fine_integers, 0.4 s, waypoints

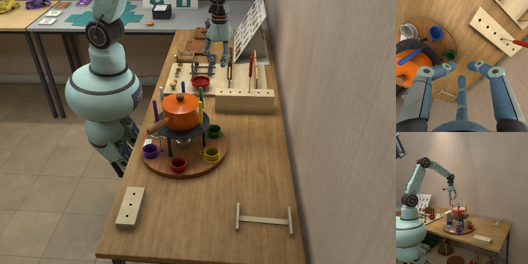R 453 -142 287, 0 -4 -100, 100 5 0, 26, tips 0 -21 147, 18 10 147, -18 11 146. Base. Camera 494 -1322 882, -9 78 -62, 100 9 -3
45287,-14193,28745,21457,22514,-467,2615,0,-2134,14685,1800,1048,14695,-1824,1052,14638,0,0,0

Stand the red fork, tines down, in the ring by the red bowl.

52712,-6604,28665,25787,17184,-477,2737,0,-2234,14685,1900,1048,14695,-1805,1030,14631,-22,10,0
